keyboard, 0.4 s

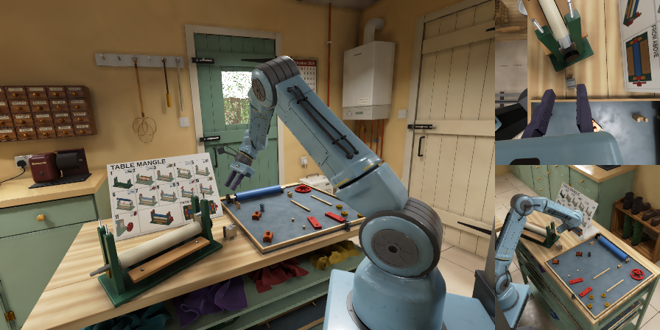R -82 242 805, -57 77 -30, -52 -5 85, 35. Base. Camera 1291, -1 21 98, 100 6 0

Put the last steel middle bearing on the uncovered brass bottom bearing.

> d9 f16 s6 k2 q1 l1
